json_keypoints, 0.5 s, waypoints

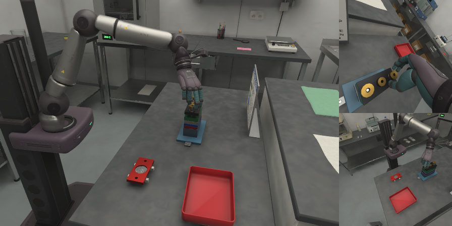R 630 14 152, 0 0 -100, 50 -86 1, 35, tips 15 22 125, 23 72 126, 6 72 125, -10 40 66, -21 39 60. Base. Camera 647 -813 573, -11 87 -49, 99 13 1
{"arm": {"points": [629.7, 14.4, 271.6, 616.2, 37.5, 151.4, 643.9, -9.9, 151.7], "thumb": [15.3, 22.0, 124.7], "index": [23.5, 71.6, 125.5], "middle": [6.0, 72.2, 125.4], "ring": [-9.9, 40.0, 66.2], "little": [-21.4, 39.2, 59.8]}, "base": [0.0, 0.0, 0.000]}

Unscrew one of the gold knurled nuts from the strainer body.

{"arm": {"points": [629.8, 14.1, 264.8, 623.0, 25.6, 144.8, 637.0, 1.4, 144.9], "thumb": [16.4, 39.7, 120.9], "index": [22.7, 59.5, 123.8], "middle": [6.0, 60.8, 122.8], "ring": [-9.9, 40.0, 65.2], "little": [-20.8, 39.1, 59.1]}, "base": [0.0, 0.1, 0.000]}
